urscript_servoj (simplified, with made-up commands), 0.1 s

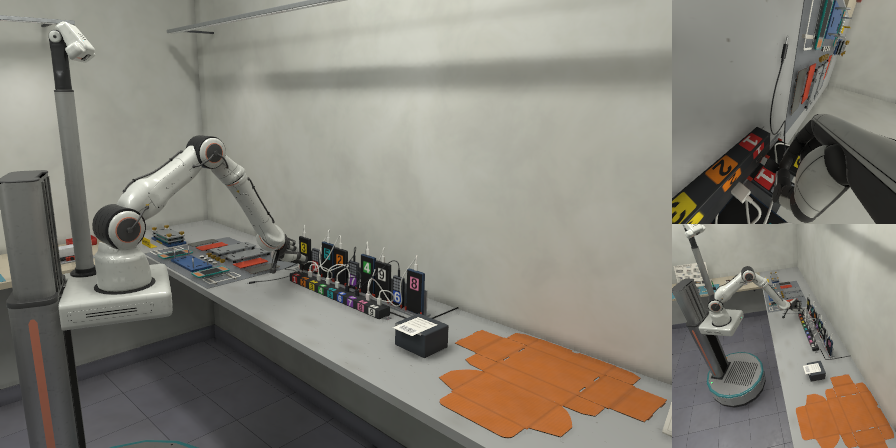R joints -26 51 97 -38 -42 -46, 724 410 862, 87 22 -44, -34 91 -21, 0, tips 24 56 155, 27 73 157, 10 64 90, -14 61 80, -31 59 72. Torso joints 578. Base. Camera 148 -1640 1538, 32 92 -24, 94 -33 -1
servoj([-0.4478, 0.8950, 1.6991, -0.6551, -0.7402, -0.8076])
rq_move(255)
set_thumb([0.024, 0.056, 0.155])
set_index([0.027, 0.073, 0.157])
set_middle([0.010, 0.064, 0.090])
set_ring([-0.014, 0.061, 0.080])
set_little([-0.031, 0.059, 0.072])
set_torso([0.578])
set_base([0.000, 0.000, 0.0000])

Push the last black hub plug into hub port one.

servoj([-0.4498, 0.9094, 1.6855, -0.6527, -0.7397, -0.8091])
set_thumb([0.025, 0.061, 0.152])
set_index([0.028, 0.068, 0.154])
set_middle([0.010, 0.064, 0.089])
set_ring([-0.014, 0.061, 0.079])
